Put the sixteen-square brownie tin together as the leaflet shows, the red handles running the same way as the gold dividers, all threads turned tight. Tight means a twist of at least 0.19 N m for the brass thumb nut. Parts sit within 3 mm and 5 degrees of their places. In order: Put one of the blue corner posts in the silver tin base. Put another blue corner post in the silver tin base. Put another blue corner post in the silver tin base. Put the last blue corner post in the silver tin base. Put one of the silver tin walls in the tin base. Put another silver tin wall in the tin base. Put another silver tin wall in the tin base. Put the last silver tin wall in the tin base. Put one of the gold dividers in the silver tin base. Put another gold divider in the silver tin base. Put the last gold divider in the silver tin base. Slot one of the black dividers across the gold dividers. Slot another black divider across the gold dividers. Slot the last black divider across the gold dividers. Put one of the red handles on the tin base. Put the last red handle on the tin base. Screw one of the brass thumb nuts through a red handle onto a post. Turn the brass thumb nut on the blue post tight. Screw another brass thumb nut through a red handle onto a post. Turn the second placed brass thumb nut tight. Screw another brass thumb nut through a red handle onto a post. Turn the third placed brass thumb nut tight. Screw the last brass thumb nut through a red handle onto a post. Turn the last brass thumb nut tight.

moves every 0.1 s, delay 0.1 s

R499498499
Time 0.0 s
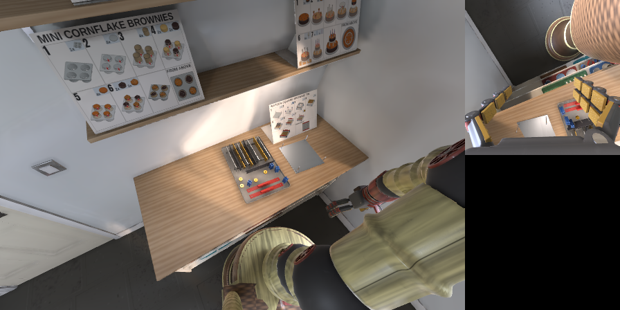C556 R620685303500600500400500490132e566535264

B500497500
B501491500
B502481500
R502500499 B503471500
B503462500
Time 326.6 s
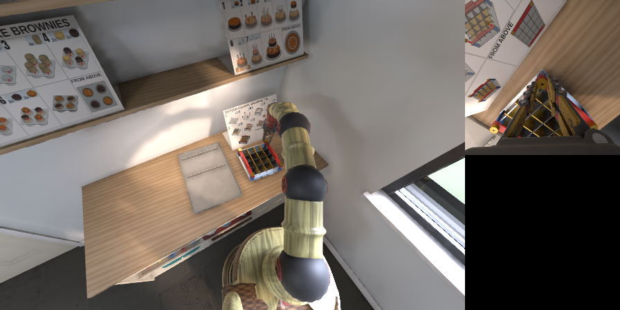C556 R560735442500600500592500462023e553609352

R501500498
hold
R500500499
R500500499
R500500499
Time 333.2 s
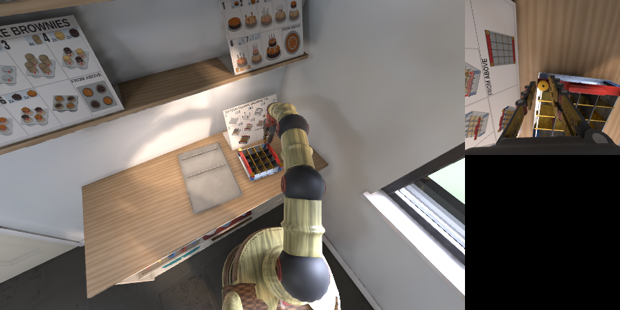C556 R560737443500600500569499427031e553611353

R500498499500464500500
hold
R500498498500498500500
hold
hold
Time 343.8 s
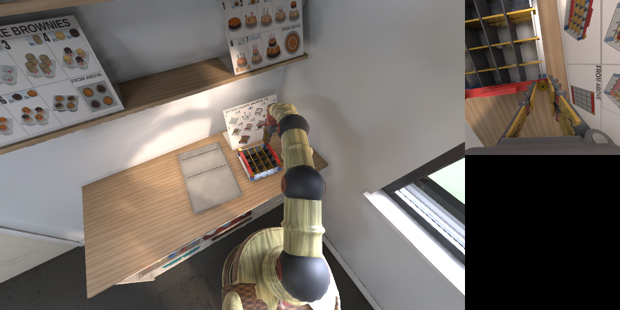C556 R560737443500600499495501600023e554612353

R500498500501561499500
R500498500501561499500
R500498499501561500500
R500498499501561500500
R500498499501557500510
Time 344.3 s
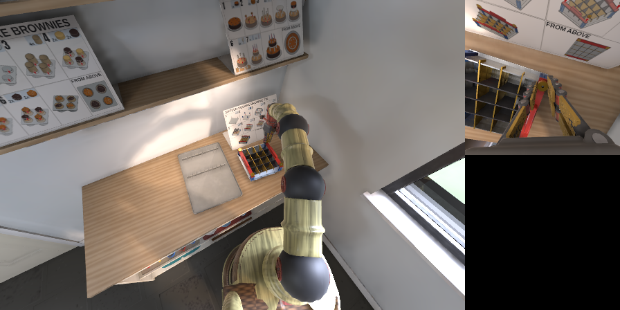C556 R560737443500600500587500550023e553612353

R500498499500537499508
hold
R500498499500502500500
R500498498501500500500
R500498498
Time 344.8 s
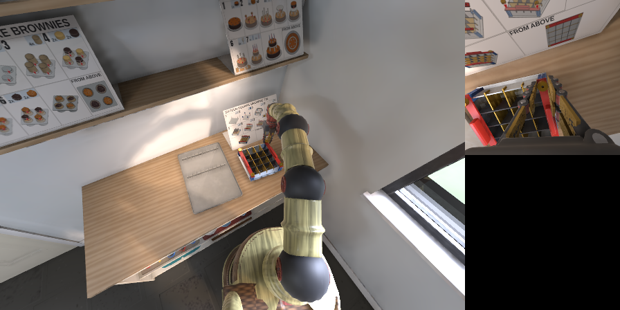C556 R560737443500600500598500519030e553612353

R500498498500496500500
R500497499500475500500
R500498499500453500500
R500498498500442500500
R500498498500440500500
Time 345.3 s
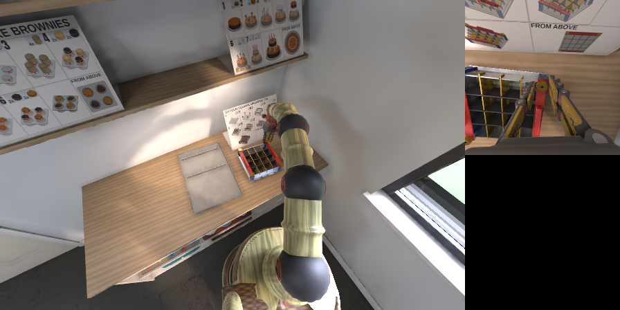C556 R560737443500600500574500568031e553611353

R500498498500439500500
R500498498500439500500
R500498498500439500500
R500498499500439500500
R500498499499439500500
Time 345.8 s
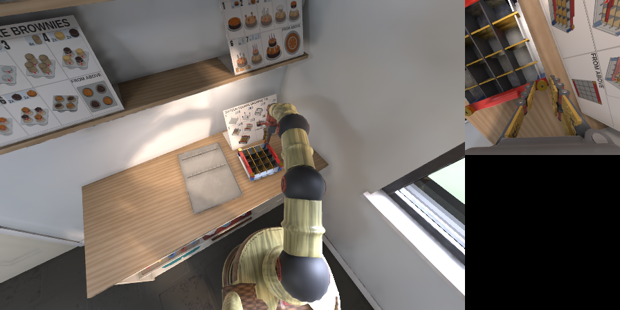C556 R560737443500600500473500596031e553611353

R500498499499440500500
R499498499500440500500
R500498498500439500500
R500498498500439500500
R500498498500439500500
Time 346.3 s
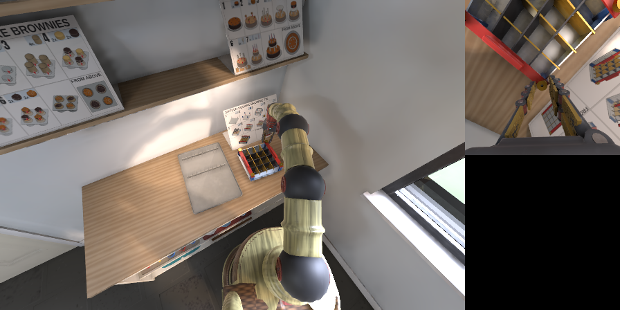C556 R560737443500600500402500520031e553612353

R500498498500439500500
R500498499500439500500
R500498499500440500500
R500498499500440500500
R500498498500439500500
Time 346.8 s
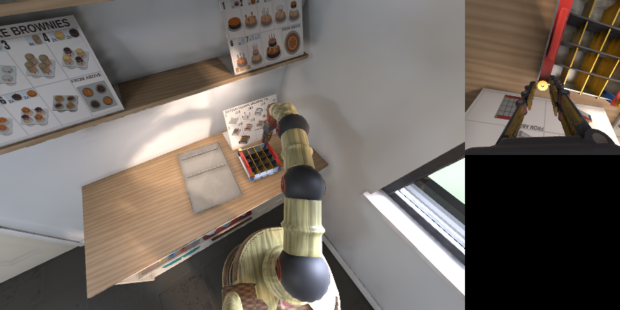C556 R560737443500600500437500422031e553612353

R500498498500439500500
R500498498500439500500
R499498499500439500500
R499498499500440500500
R500498499500440500500
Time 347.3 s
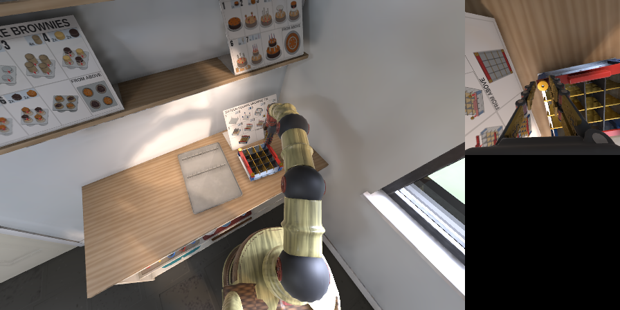C556 R560737443500600500541500409031e553611353

R500498498500439500500
R500498498500443500487
R500498498500464500500
R500498499500486500500
hold
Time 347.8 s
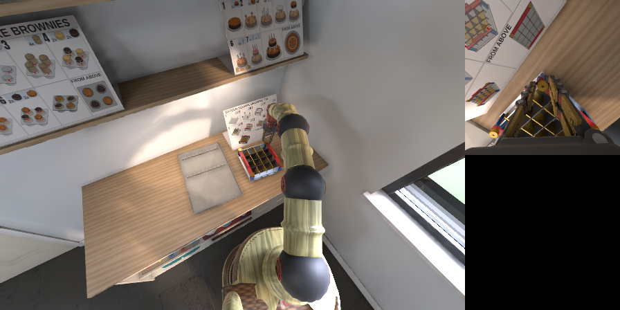C556 R560737443500600500593500462028e553611353

hold
hold
hold
R500498498500500500493
R500498498500500500504
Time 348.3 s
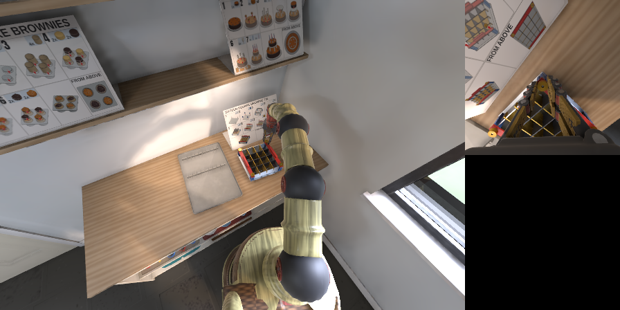C556 R560737443500600500593500463023e553612353

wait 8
R500498497
hold
hold
R500498497500524500500
R500498497500549500500
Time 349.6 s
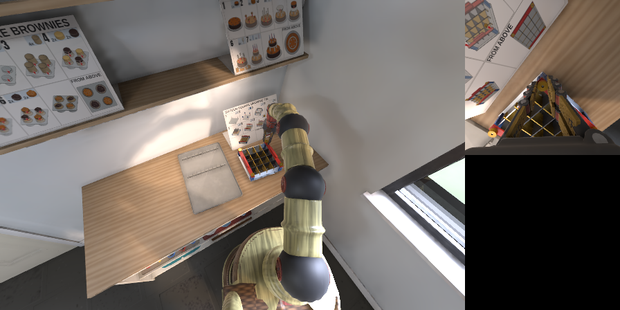C556 R560737443500600500592500460023e553611353

R500498497500560500500
R500498497500561500500
R499498498500562500500
R499498498500562500500
R499498498500561500500
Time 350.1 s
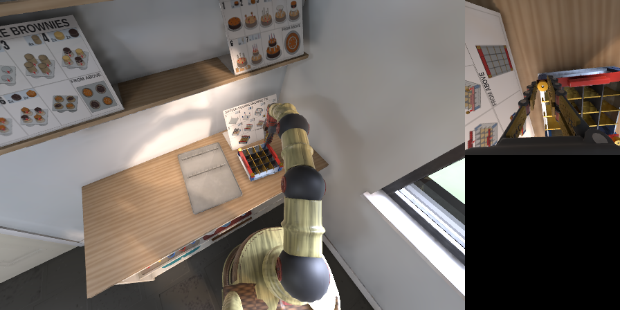C556 R560737443501600500509500400023e553611353

R499498498500561500500
R499498498500561500500
R499498498500561500500
R499498499501561500500
R499498499501561500500
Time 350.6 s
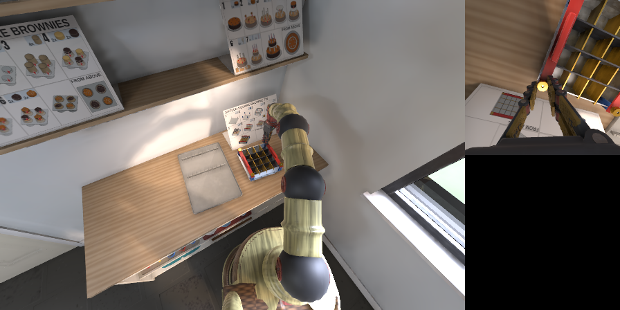C556 R560738443500600499415500447023e553612353

R499498499500561500500
R499498499500561500500
R499498499501561500500
R499498499501561499500
R500498499500560500500
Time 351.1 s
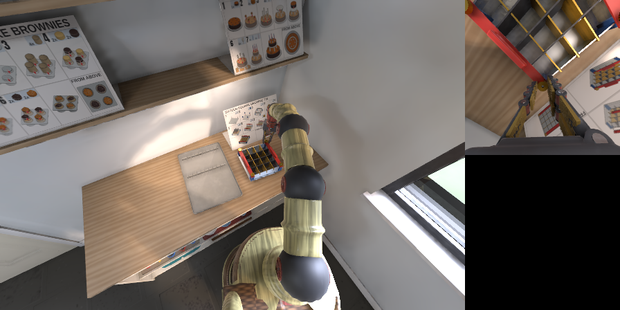C556 R560738443500600500414500552023e553611353

R500498499500560500500
R500498499501561500500
R500498499501561499500
R500498499501561500500
R500498499500561500500
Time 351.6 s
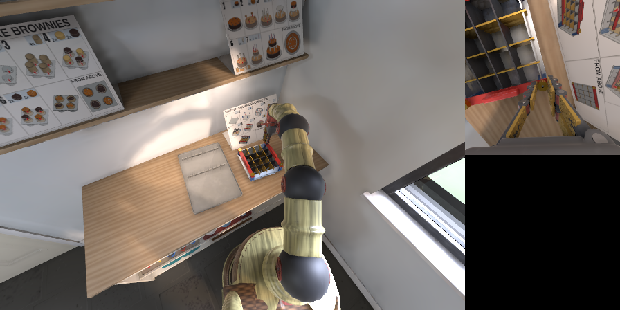C556 R560738443500600500506500600023e554611353

R501498499500561500500
R501498499500561499500
R501498498501561499500
R501498498501557499510
R500498498500536500508
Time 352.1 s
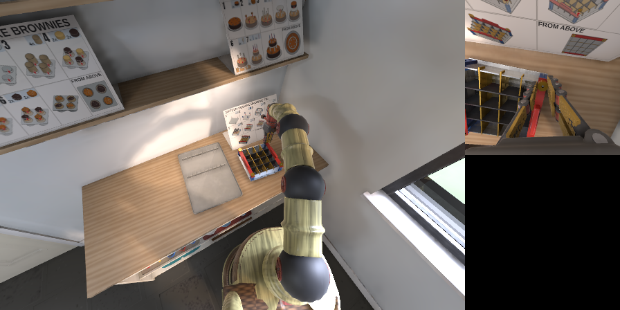C556 R560738443500600500592500540023e554611353

R500498498500514500500
hold
hold
hold
R500498499500496500500
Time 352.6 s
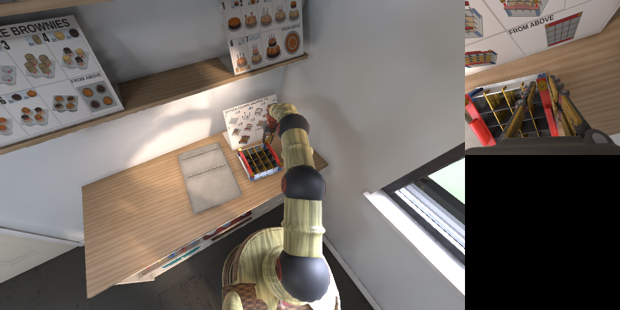C556 R560738443500600500598500519031e553611353

R500498499500478500500
R500498498500458500500
R500498498500447500500
R500498498500445500500
R500498498500445500500
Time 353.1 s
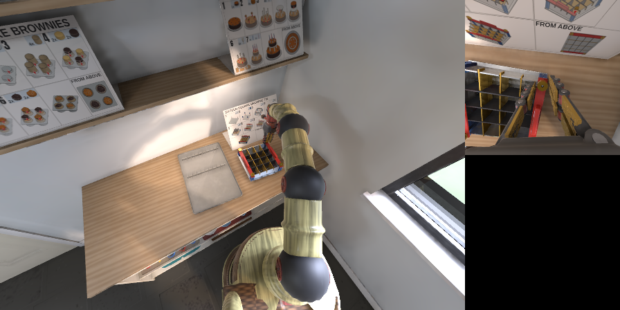C556 R560738443500600500570500571031e553611353

R500498498500445500500
R500498499500445500500
R500498499500446500500
R500498499500446500500
R500498498500445500500
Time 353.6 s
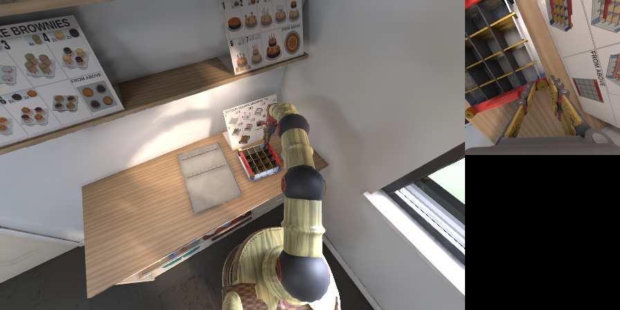C556 R560738443500600500479500598031e554611353

R500498498500445500500
R500498498500445500500
R500498499500445500500
R500498499500445500500
R500498499500445500500
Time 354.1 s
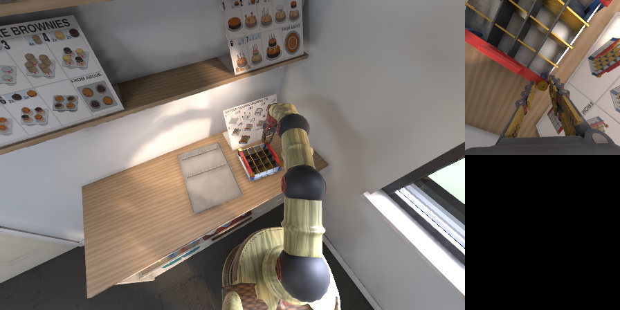C556 R560738443500600500407500536031e554611353

R500498498500445500500
R500498498500446500500
R499498498500449500481
R499498499500467499500
hold
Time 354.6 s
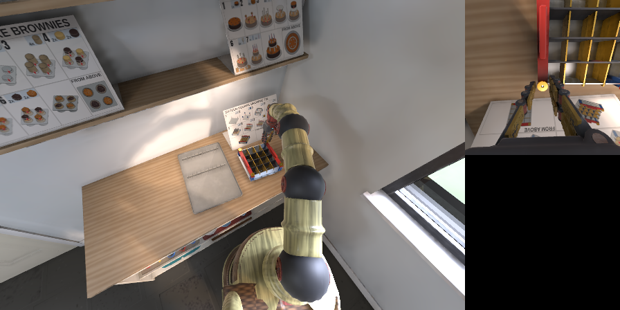C556 R560738443500600500416500445031e553612353

R500498499500498500500
hold
hold
hold
hold
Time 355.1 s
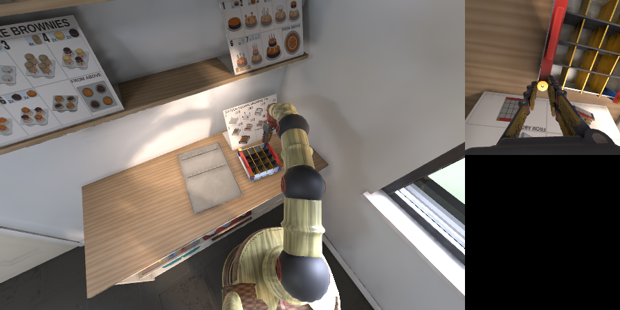C556 R560738443500600500419500442023e553612353

hold
hold
R500498498500523500500
R500498498500545500500
R500498498500556500500
R499498498500556500500
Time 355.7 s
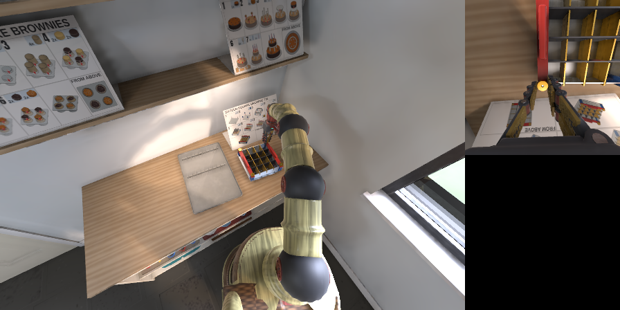C556 R560738443500600499402500479023e553612353

R499498498500556500500
R499498498500556500500
R499498498500556500500
R499498498500556499500
R499498498500556499500
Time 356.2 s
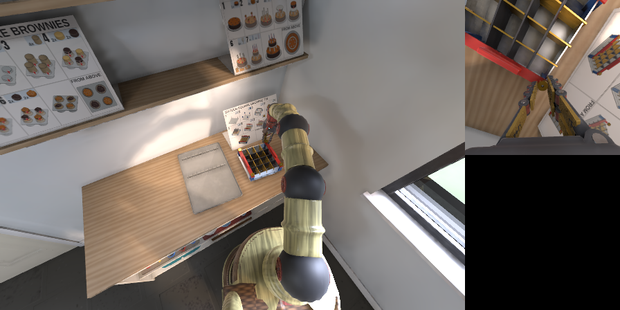C556 R560738443500600500431500572023e553612353

R499498499500556500500
R499498499500556500500
R500498499500554500500
R500498499500545500500
R500498499501534500500
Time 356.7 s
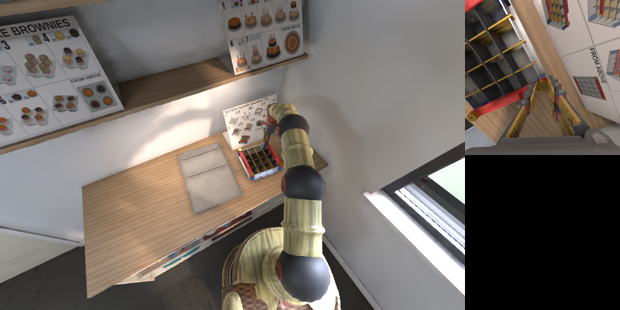C556 R560738443500600500521500598023e554612353

R500498499501528500500
R500498499500526500500
R500498499500520500500
R500498498500513499500
R500498498501510499500
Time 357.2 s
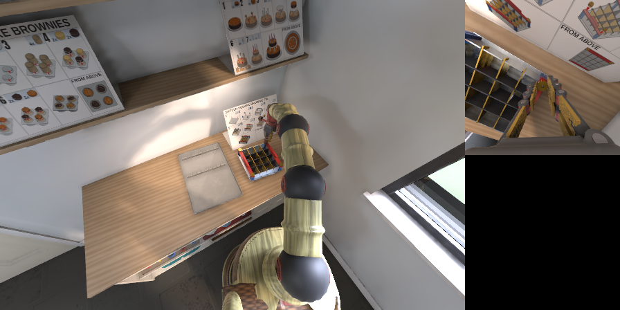C556 R560738443500600500561500579023e554611353

R500498499500510500500
R500497499500510500500
R500498498500498500500
hold
hold
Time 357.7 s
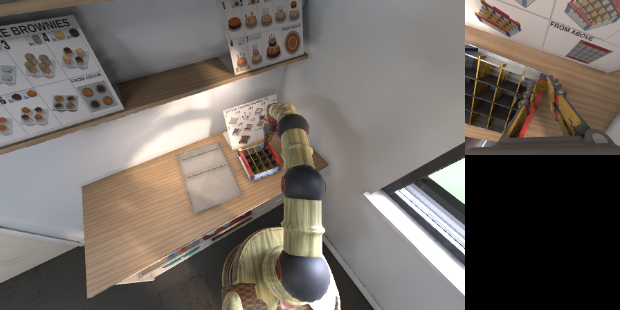C556 R560738443500600500566500575023e553611353

hold
hold
R500498498500509500500
R500498498500517500511
R500498498500515500500
hold
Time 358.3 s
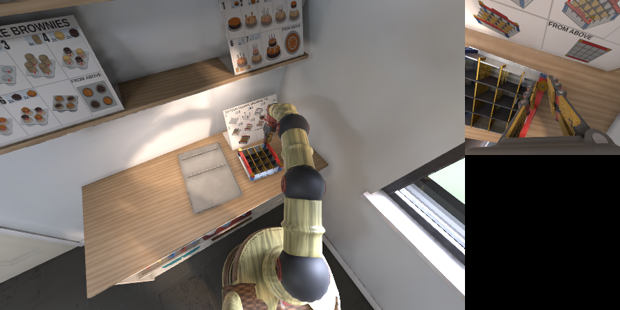C556 R560738443500600500576500565023e554611353

hold
hold
hold
hold
hold
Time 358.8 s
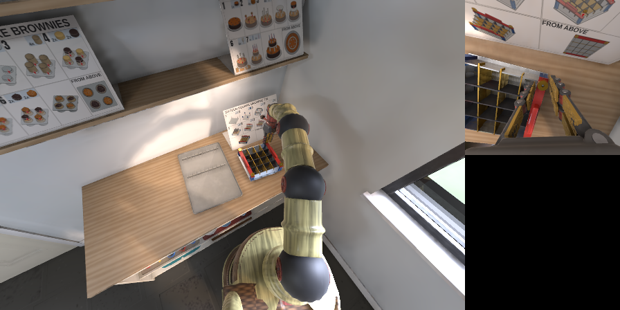C556 R560738443500600500578500563034e553611353

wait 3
R499498499
hold
R500498499
hold
R500496498
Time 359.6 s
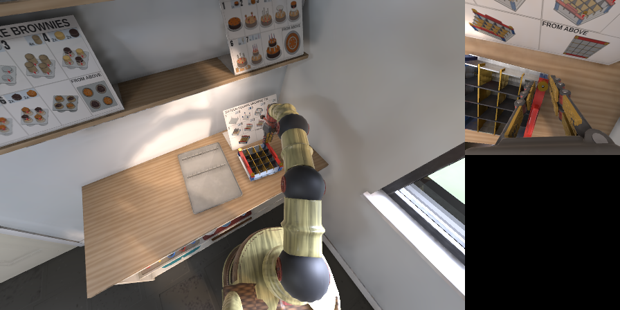C556 R560738443500600500578500563034e553612353

R500489498
R499479498501500500540
R497469493501500500540
R494463483500500500540
R488460470499500500540
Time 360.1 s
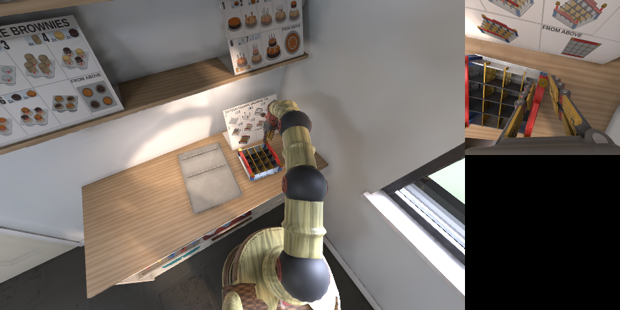C556 R559729441500600501578499563034e553600349

R482461457499500500540
R478464449499500500536
R478467448
R481472454499500500500
R484478463
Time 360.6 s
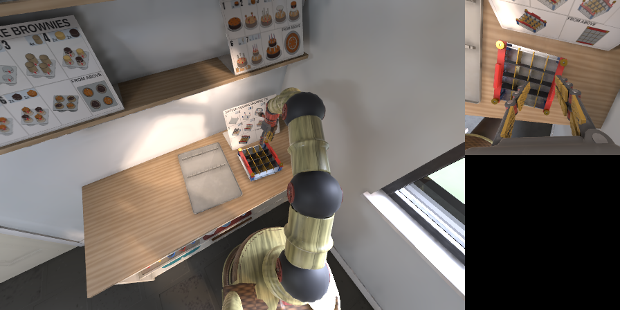C556 R550711420500600502578499563068e547572334

R489485474
R494491483
R498495492
hold
R500498499
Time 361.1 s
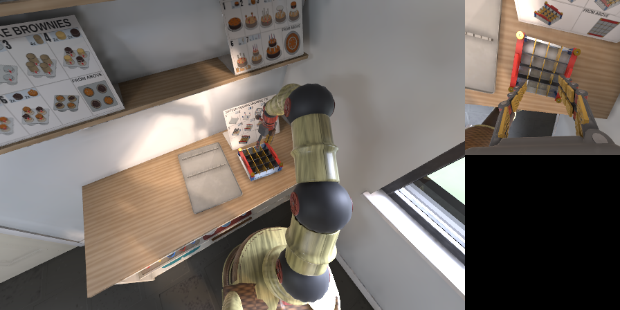C556 R546705410500600501578499563075e546566329

hold
hold
hold
hold
hold
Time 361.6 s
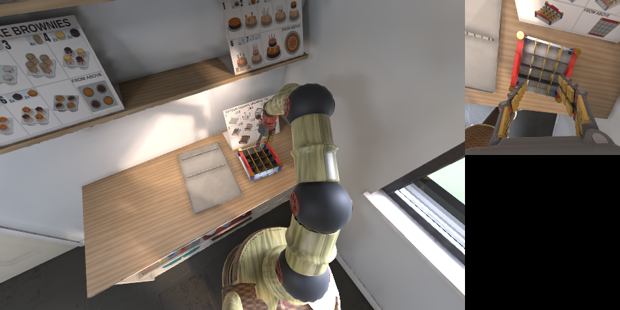C556 R546705410500600500578500563075e546566329

hold
hold
hold
hold
hold
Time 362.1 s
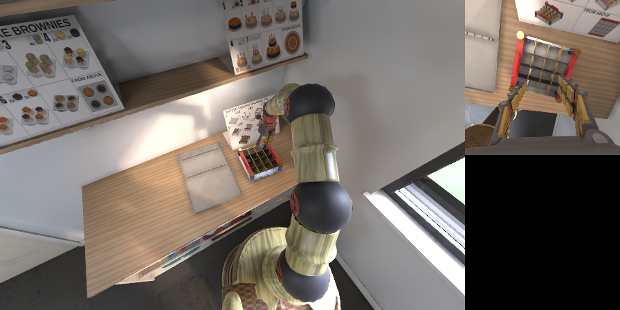C556 R546705410500600500578500563075e546566329

done
